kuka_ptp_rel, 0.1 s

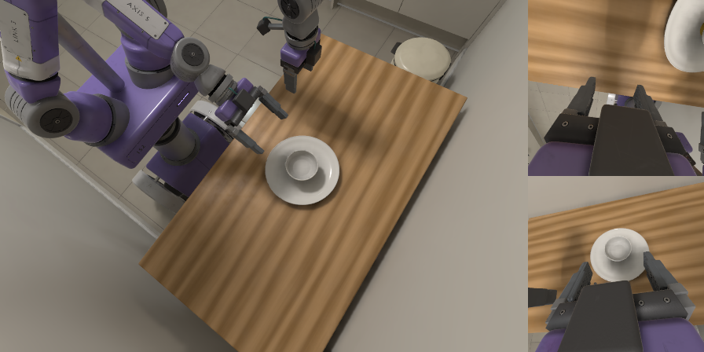R joints -84 57 -59 112 -50 3 91, 515 85 152, 79 3 -61, 4 -100 0, 94. L joints 7 26 3 92 -24 62 7, 479 269 121, 0 0 -100, 0 -100 0, 70. Torso joints 86. Camera 717 -122 705, -26 19 -95, 81 57 -11

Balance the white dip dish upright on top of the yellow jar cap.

R: PTP_REL {A1 -0.23, A2 -0.05, A3 -0.09, A4 0.16, A5 0.04, A6 0.02, A7 0.02}
R: GRIP(94.0)
L: PTP_REL {A1 -0.02, A2 -0.07, A3 0.00, A4 0.08, A5 -0.01, A6 -0.02, A7 0.03}
